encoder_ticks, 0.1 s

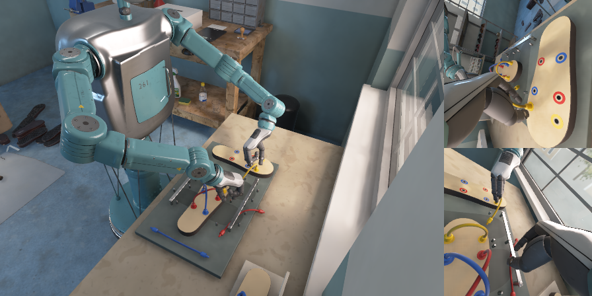R joints 91 45 -106 84 91 -31 -7, 578 -201 98, 0 0 -100, 71 70 0, 9, tips 15 30 125, 15 64 125, 7 43 74. L joints 68 8 -59 46 90 -68 -107, 589 14 71, 36 -18 -92, 51 86 3, 10, tips 15 -29 124, 16 -65 125, 7 -44 73. Torso joints 295. Base. Camera 806 -745 817, -33 68 -65, 89 46 3
3078,2555,839,3003,3087,1692,1969,9,15,30,125,15,64,125,7,43,74,2818,2138,1373,2574,3070,1275,834,10,15,-29,124,16,-65,125,7,-44,73,295,0,0,2048

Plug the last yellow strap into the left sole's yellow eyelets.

3078,2555,839,3004,3086,1692,1970,8,15,30,125,15,64,125,7,43,73,2819,2172,1364,2664,3048,1274,911,9,15,-30,124,16,-64,125,7,-44,75,296,0,0,2048
